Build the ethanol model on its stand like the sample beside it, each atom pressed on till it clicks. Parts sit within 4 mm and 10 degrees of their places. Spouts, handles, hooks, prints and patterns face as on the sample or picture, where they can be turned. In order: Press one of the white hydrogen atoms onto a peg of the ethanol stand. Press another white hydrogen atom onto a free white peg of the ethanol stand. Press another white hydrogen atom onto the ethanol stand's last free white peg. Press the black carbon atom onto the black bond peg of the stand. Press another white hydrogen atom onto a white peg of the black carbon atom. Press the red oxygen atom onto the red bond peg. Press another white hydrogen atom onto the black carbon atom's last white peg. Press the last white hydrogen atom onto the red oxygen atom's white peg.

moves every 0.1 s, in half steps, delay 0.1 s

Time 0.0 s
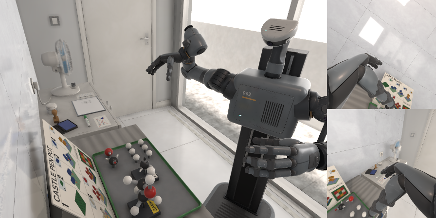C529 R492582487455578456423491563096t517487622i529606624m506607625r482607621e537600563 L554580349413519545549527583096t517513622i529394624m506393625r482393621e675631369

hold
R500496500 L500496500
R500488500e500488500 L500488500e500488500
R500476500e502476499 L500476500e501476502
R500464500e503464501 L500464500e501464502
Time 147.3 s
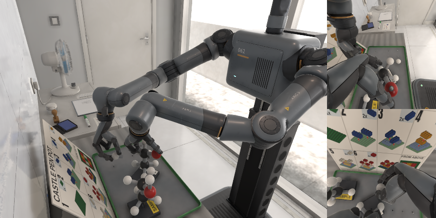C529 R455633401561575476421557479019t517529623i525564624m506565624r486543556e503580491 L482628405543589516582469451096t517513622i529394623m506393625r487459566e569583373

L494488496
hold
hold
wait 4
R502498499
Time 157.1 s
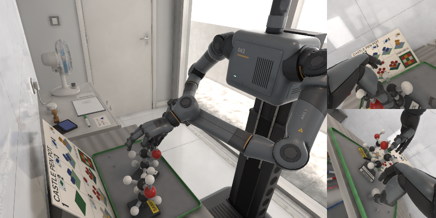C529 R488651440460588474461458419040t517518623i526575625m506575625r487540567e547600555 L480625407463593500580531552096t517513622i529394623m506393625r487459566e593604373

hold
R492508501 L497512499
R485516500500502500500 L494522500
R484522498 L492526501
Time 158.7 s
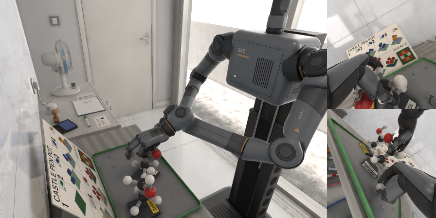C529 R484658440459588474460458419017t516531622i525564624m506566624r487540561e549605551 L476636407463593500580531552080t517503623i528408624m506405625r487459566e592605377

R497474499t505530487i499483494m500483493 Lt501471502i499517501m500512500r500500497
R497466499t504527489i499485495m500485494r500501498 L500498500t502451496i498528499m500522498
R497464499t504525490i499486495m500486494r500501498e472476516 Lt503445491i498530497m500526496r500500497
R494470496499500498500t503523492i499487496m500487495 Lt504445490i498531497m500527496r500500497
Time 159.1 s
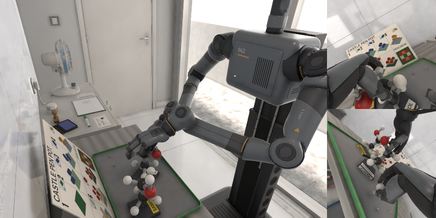C529 R484653440459588474460457419018t517531623i525564624m506566624r487541558e546602553 L476636407463593500580531552076t516499625i528409625m506406625r487459564e593606377

R491478495t503522492r500501499 Lt505445489r500500497
R492486497 L498500496498500501500i498529497r500500497
R495492498r500502499 Lt505446489r500500497
R498496496501500502500t503525491
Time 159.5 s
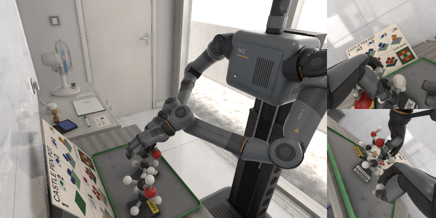C529 R483648439460588474460458419018t517530623i525564624m506566624r487542557e541599554 L476636407463593500580531552074t516499624i528410625m506407625r487459560e592606377

Rt504527489i499485495m500486494 Lr500499498
Rt504528489m500485494 Lr500499498
R500500500 L499500498500502500500
L499500498500506500500r500499499
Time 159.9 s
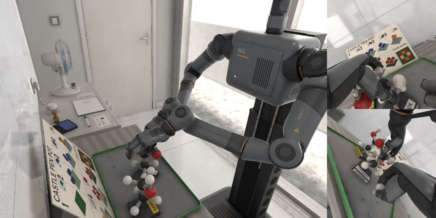C529 R482648439459588474460458419018t517530623i525564624m506565624r486543556e541599554 L476636407464593500580531552074t516499624i528410625m506407625r487458557e592606377

L499500498498512501500t505446490r500499499
L498500501500520500500e505486474
L494500502500526500500
L495500504500532500500
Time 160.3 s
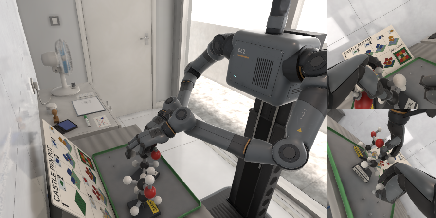C529 R482648439459588474460458419018t517530623i525564624m506565624r486543556e541599554 L476636407464593504585531543074t517499624i528410625m506407625r486457556e593604374

L499500507500536500500
L499500507500538500500
L498502505500536500500
L499502503500534500500
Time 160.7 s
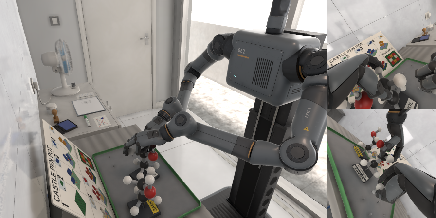C529 R482648439459588474460458419018t517530623i525564624m506565624r486543556e541599554 L475636409466593513593531520074t517499624i528410625m506407625r486457556e594600367

L499502503499530498500
L499502503499522498500
L501502502500514500500t502458495i498522499m500520498
L501502502500508500500t500486501i499508501m500507500
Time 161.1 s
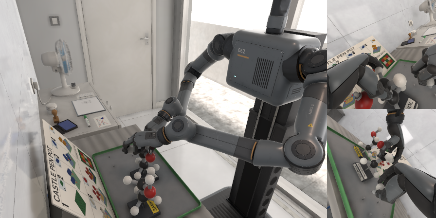C529 R482648439459588474460458419018t517530623i525564624m506565624r486543556e541599554 L475635409469593518595531505074t518499624i528410625m506407625r486457556e593594362

Lt500501500i500499500m500499500
Lt500501500i500499500m500499500
Lt500501500i500499500m500499500
L501500502500502500500t500502500i500499500m500499500
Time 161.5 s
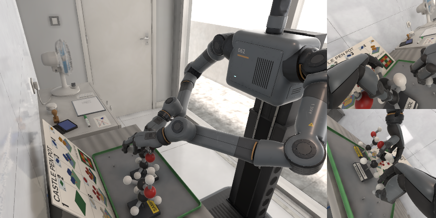C529 R482648439459588474460458419018t517530623i525564624m506565624r486543556e541599554 L475636410469593519595531502079t518501624i528407625m506404625r486457556e593593361

Lt499506499i501493500m500494500r500501502
Lt499507499i501491500m500493500r500501505
Lt499505499i501493500m500494500r500502507
Li500498500m500498500r500502506
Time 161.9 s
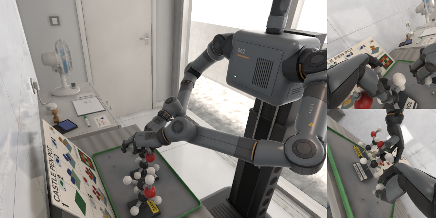C529 R482648439459588474460458419018t517530623i525564624m506565624r486543556e541599554 L475636410469593520595531501093t518507623i529398625m506398625r487459559e593593361

L499498498t500502500i500499500m500498500r500501505
L503490497t500505499i500496499m500496500r500500504e498488490
L507480495
L510470494
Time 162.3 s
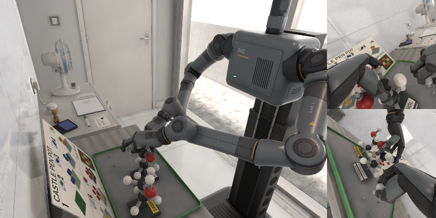C529 R482648439459588474460458419018t517530623i525564624m506565624r486543556e541599554 L475634409469593519595531501096t517511623i529396624m506394625r487460566e593592360

L514464492
L512466493
L509476494
L504488498
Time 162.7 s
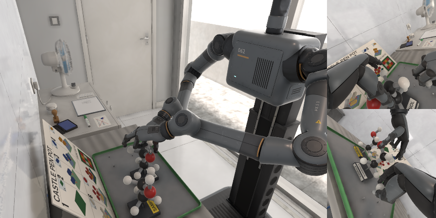C529 R482648439459588474460458419018t517530623i525564624m506565624r486543556e541599554 L478627408469593520595531501096t517513622i529394623m506393625r487460567e595588356

hold
hold
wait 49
Rt505527489i499486495
hold
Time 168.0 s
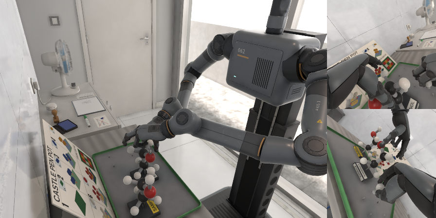C529 R482648439459588474460458419018t517530623i525564624m506565624r486543556e541599554 L478626408469593520595531501096t517513622i529394623m506393625r487460567e595588355

hold
hold
hold
hold
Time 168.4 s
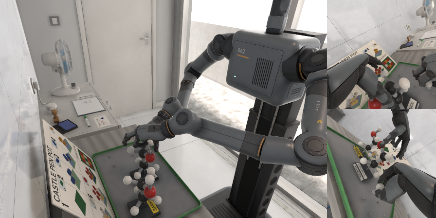C529 R482648439459588474460458419018t519530623i525564624m506565624r486543556e541599554 L478626408469593520595531501096t517513622i529394623m506393625r487460567e595588355

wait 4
Rt502528489m500487494
hold
hold
hold
Rt503527489
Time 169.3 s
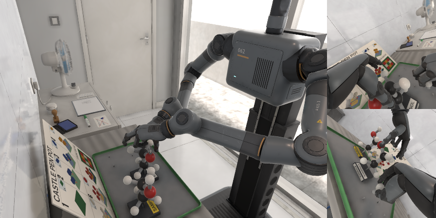C529 R482648439459588474460458419018t518530623i525564624m506565624r486543556e541599554 L478626408469593520595531501096t517513622i529394623m506393625r487460567e595588355

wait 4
R499482498502502504500 L505488491499498498500t500496502i500504502m500504500
R499462492503502507500 L511476478498496496500
R500438483507502512500 L518468460497494493500m500504500
R501420471509502516500 L524466443496492491500
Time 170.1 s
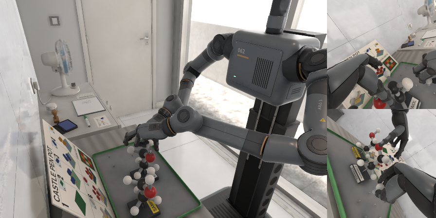C529 R482643438456587476461457419018t518530623i525564624m506565624r486543556e540598554 L479623405471594518596529503096t517510623i529398625m506396625r487460567e596586354

R504408457509500516500t502527489e448480478 L530460430500494494500e534448460
R507408448507498512500e441482466 L532458424
R509412436506494509500e439486456 L531462432501502502500
R512420428502488504500e440490449 L525468445502506506500
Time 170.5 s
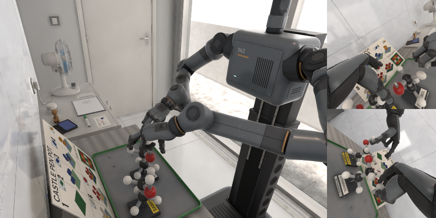C529 R483623429447583481466458416018t517530623i525564624m506565624r486543556e529594550 L486615390473595517596526506094t517509623i528400625m506398625r487460567e603576346

R513428419497482497500 L518474460502508506500
R513444415493478492500 L511484474502506504500
R514462417491476489500 L507490484502504504500
R515482425490476487500 L504494490
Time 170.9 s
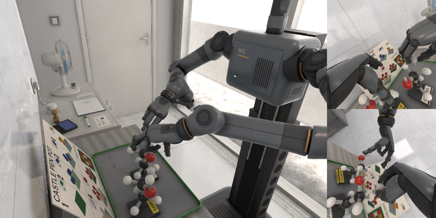C529 R487609411453583471477457413018t517530623i525564624m506565624r486543556e517592537 L490609382470594519595530502094t517509623i528400625m506398625r487460567e611569341

R512498443492480490500 L502496495501502502500
R507508465493488494500
R502514484494494496500
R500512496
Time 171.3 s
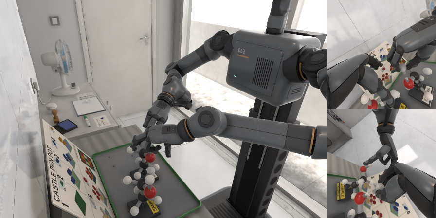C529 R490609399462584462485454413018t517530623i525564624m506565624r486543556e513592529 L490609381469593520595531501094t517509623i528400625m506398625r487460567e612568341

R500508500
hold
hold
hold
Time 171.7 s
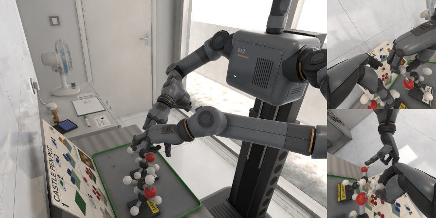C529 R490611399463584461485453413018t517530623i525564624m506565624r486543556e514593529 L490609381469593520595531501094t517509623i528400625m506398625r487460567e612568341

hold
R503498503502500499500
R508498503
R507500501502500499500
R507500501
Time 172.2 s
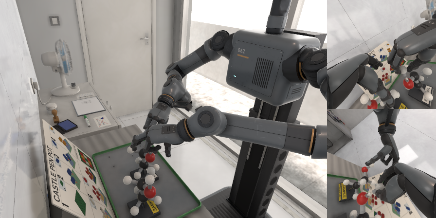C529 R491610400463585461485454413018t517530623i525564624m506565624r486543556e514593529 L490609381469593520595531501094t517509623i528400625m506398625r487460567e612568341

hold
hold
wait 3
R500506500
R500510500
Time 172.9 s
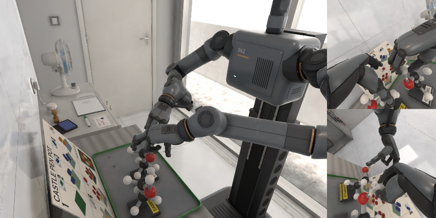C529 R491610400463585462485454412018t517530623i525564624m506565624r486543556e514593529 L490609381469593520595531501094t517509623i528400625m506398625r487460567e612568341

R500512500
R500512500
R500512500
R500510500
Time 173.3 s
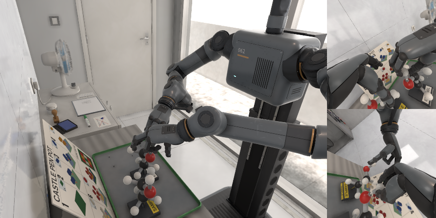C529 R491613400463585462485454412018t517530623i525564624m506565624r486543556e515594529 L490609381469593520595531501094t517509623i528400625m506398625r487460567e612568341

R500510500
R500508500
hold
hold
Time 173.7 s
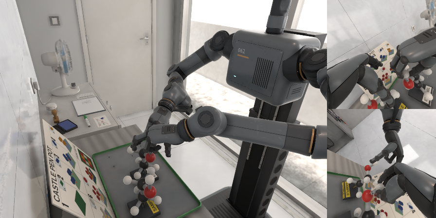C529 R491615400463585462485454412018t517530623i525564624m506565624r486543556e516595529 L490609381469593520595531501094t517509623i528400625m506398625r487460567e612568341

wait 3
R501506502t505539481i498480492m500480490
R501512502t506544475i498476490m500477488e498496501
R499520503502500499500t507546474i498474489m500475487e501500502
R497530503m500474487e507508501
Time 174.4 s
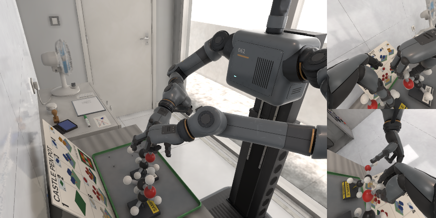C529 R491615400463584461485454413017t517531622i525564624m506566624r486543556e516595530 L490609381469593520595531501094t517509623i528400625m506398625r487460567e612568341

R495538504
R493546503
R493550503
R491552506 L495504498499500498500
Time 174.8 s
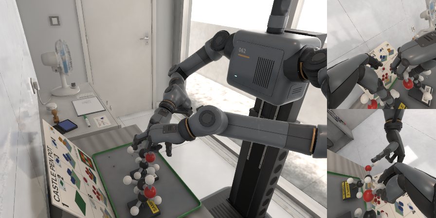C529 R492616400462583460486452413017t516533622i525565624m506567624r486543556e517596530 L491608381469593520595531501094t517509623i528400625m506398625r487460567e612568341

hold
R489550505
R491542504
R491532504
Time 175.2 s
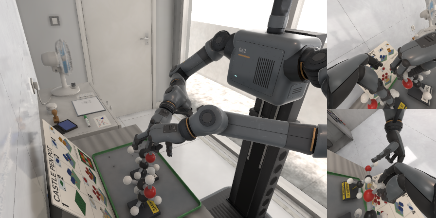C529 R492616400462583459487451414017t515534622i525566625m506569624r486543556e517597530 L491608381469593519595531501094t517509623i528400625m506398625r487460567e612568341

R492518501
R494506500
R496498500
R497492499t508544474m500473488
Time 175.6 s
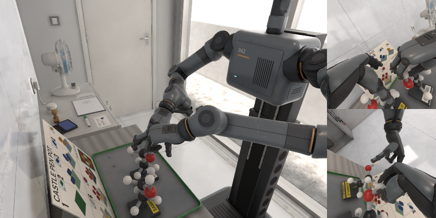C529 R491616400463584461486453413017t515533622i525565625m506568624r486543556e516595530 L490609381470593520595531501094t517509623i528400625m506398625r487460567e612568341

hold
Rt508546472
hold
hold
hold
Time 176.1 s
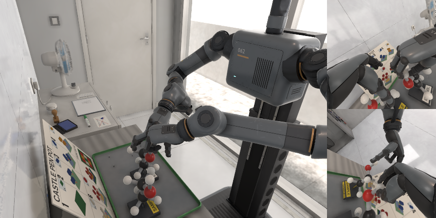C529 R491615400464585462485454412016t515532623i525564624m506566625r486543556e515594529 L490609381470593520595531501094t517509623i528400625m506398625r487460567e612567341

Rt504526490i499487496m500486495
Rt500501500i500500501m500499500
Rt500499500i500501500m500501500
Rt500499500i500502500m500502500
Rt500500499i500502499m500502499
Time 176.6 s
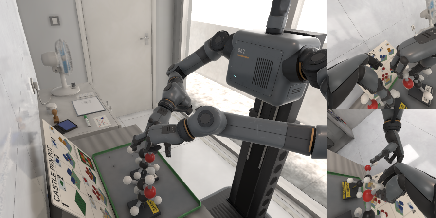C529 R491615400464585462485454412020t516529623i525565625m506567625r486543556e515594529 L490609381470593520595531501094t517509623i528400625m506398625r487460567e612567341

Rt500499499i500502499m500503499
Rt500490500i501508500m500508500r500498504
Rt501491500m500505500r500499505
Rt501493501i500504500m500502500r500499505
